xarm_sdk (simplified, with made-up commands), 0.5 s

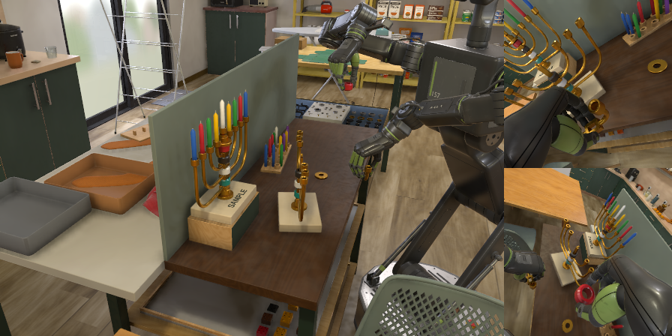R 407 -115 1175, -5 15 -99, 97 26 -1, 16, tips 15 25 124, 16 67 125, 7 45 63, -10 43 56, -22 42 51. L 426 37 945, 2 -2 -100, -88 47 -3, 15, tips 15 -30 125, 21 -60 125, 4 -60 125, -12 -53 121, -28 -57 110. Base. Camera 1203 969 1542, -36 -82 -45, -92 40 0
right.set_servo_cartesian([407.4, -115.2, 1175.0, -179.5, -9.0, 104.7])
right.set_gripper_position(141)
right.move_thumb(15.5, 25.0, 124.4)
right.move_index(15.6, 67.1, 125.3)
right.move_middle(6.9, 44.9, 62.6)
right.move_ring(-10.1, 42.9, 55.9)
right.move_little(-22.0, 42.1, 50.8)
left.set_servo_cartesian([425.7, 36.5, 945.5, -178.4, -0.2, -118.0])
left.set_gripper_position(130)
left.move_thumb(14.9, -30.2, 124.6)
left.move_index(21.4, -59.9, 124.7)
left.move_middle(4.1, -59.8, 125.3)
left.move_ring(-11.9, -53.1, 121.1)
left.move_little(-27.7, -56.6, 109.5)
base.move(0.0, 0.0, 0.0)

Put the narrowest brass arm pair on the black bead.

right.set_servo_cartesian([405.4, -162.7, 1170.8, -179.5, -9.0, 104.7])
right.set_gripper_position(6)
right.move_thumb(16.9, 41.1, 120.4)
right.move_index(17.9, 49.5, 120.2)
right.move_ring(-10.2, 43.2, 55.8)
right.move_little(-21.7, 42.1, 50.7)
left.set_servo_cartesian([525.6, 30.6, 1005.2, -178.0, -0.6, -118.6])
left.set_gripper_position(2)
left.move_thumb(17.5, -60.4, 112.5)
left.move_index(20.2, -42.3, 117.0)
left.move_middle(4.9, -49.3, 120.6)
left.move_ring(-12.2, -51.0, 120.0)
left.move_little(-27.6, -57.4, 109.5)
base.move(-0.1, -0.1, 0.0)
